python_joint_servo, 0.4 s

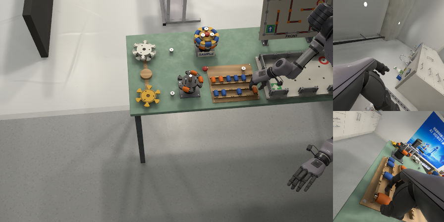R joints -52 6 103 -46 -31 81, 127 -350 843, 0 0 -100, 77 -64 0, 20, tips 15 22 124, 23 70 126, 5 44 74, -11 40 66, -27 38 60. L joints -18 8 125 158 25 -167, 484 216 1095, 72 25 -65, -69 13 -71, 96, tips 15 12 123, 26 -105 124, 5 -106 125, -16 -106 122, -40 -102 103. Torso joints 632. Base. Camera 1246 307 2556, -30 -41 -86, -82 57 1
right.servo_j([-0.916, 0.108, 1.792, -0.801, -0.538, 1.421])
right.gripper.move(0.020)
right.move_thumb(0.015, 0.022, 0.124)
right.move_index(0.023, 0.070, 0.126)
right.move_middle(0.005, 0.044, 0.074)
right.move_ring(-0.011, 0.040, 0.066)
right.move_little(-0.027, 0.038, 0.060)
left.servo_j([-0.315, 0.141, 2.184, 2.765, 0.435, -2.916])
left.gripper.move(0.096)
left.move_thumb(0.015, 0.012, 0.123)
left.move_index(0.026, -0.105, 0.124)
left.move_middle(0.005, -0.106, 0.125)
left.move_ring(-0.016, -0.106, 0.122)
left.move_little(-0.040, -0.102, 0.103)
torso.move(0.632)
base.move(0.000, 0.000, 0.000)

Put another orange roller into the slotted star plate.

right.servo_j([-0.892, 0.108, 1.736, -0.838, -0.514, 1.464])
right.move_index(0.022, 0.070, 0.126)
right.move_little(-0.027, 0.038, 0.059)
